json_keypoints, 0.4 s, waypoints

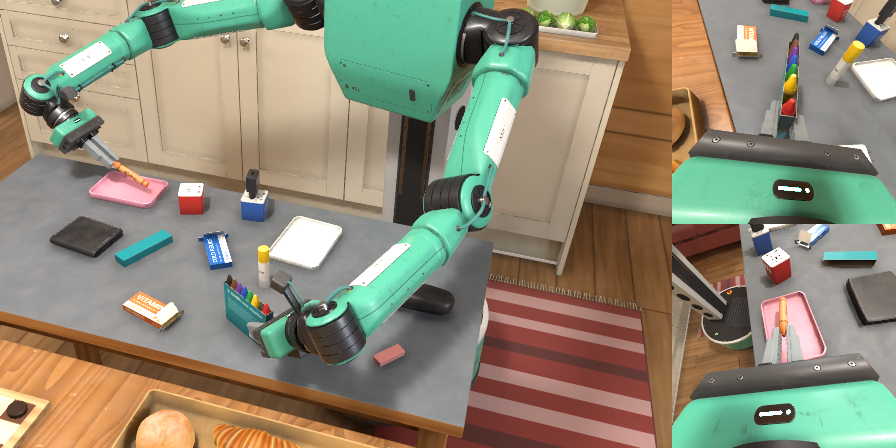R 556 -470 67, -14 81 -57, 99 17 0, 9. L 757 104 42, -19 -82 -53, -97 23 0, 15. Base. Camera 1418 638 854, -70 -42 -58, -54 84 4
{"right": {"points": [572.6, -567.2, 136.2, 541.7, -472.8, 67.4, 569.9, -467.9, 67.4]}, "left": {"points": [780.6, 202.7, 105.8, 740.2, 107.8, 42.0, 774.6, 99.8, 42.0]}, "base": [0.0, 0.0, 0.000]}

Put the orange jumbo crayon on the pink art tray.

{"right": {"points": [572.8, -567.1, 131.6, 546.0, -472.0, 62.8, 565.7, -468.6, 62.8]}, "left": {"points": [780.1, 202.9, 104.6, 741.2, 107.0, 41.6, 773.8, 99.6, 41.5]}, "base": [-0.1, 0.3, 0.000]}
